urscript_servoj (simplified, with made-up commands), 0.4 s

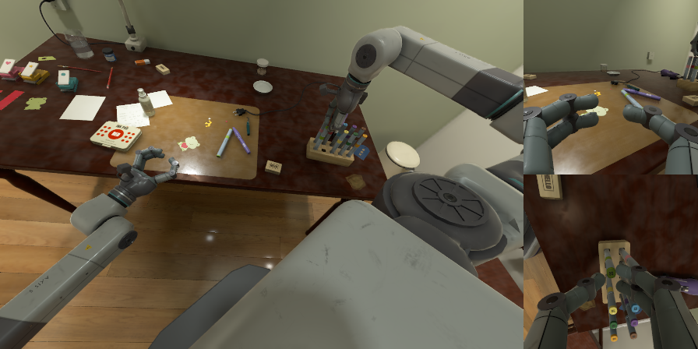R joints 87 116 -77 113 -89 85 -134, 350 -581 170, 4 -8 -100, 66 -75 9, 12, tips 0 -15 145, 12 14 147, -12 14 146. L joints 52 32 -79 102 47 8 88, 585 -117 87, 37 -93 1, -93 -37 -1, 26, tips 0 22 129, 12 -21 130, -12 -21 130. Torso joints 180. Camera 166 -54 582, 34 -43 -84, -63 -76 14
right: servoj([1.5224, 2.0273, -1.3381, 1.9693, -1.5450, 1.4758, -2.3372])
right: rq_move(230)
right: set_thumb([0.000, -0.015, 0.145])
right: set_index([0.012, 0.014, 0.147])
right: set_middle([-0.012, 0.014, 0.146])
left: servoj([0.9107, 0.5549, -1.3704, 1.7758, 0.8202, 0.1421, 1.5442])
left: rq_move(202)
left: set_thumb([0.000, 0.022, 0.129])
left: set_index([0.012, -0.021, 0.130])
left: set_middle([-0.012, -0.021, 0.130])
set_torso([0.180])

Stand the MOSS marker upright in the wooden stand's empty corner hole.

right: servoj([1.5638, 2.0060, -1.1776, 1.9763, -1.4885, 1.6660, -2.3051])
right: rq_move(229)
right: set_index([0.012, 0.015, 0.147])
left: servoj([0.9110, 0.5545, -1.3707, 1.7749, 0.8203, 0.1420, 1.5443])
left: set_thumb([0.000, 0.022, 0.130])
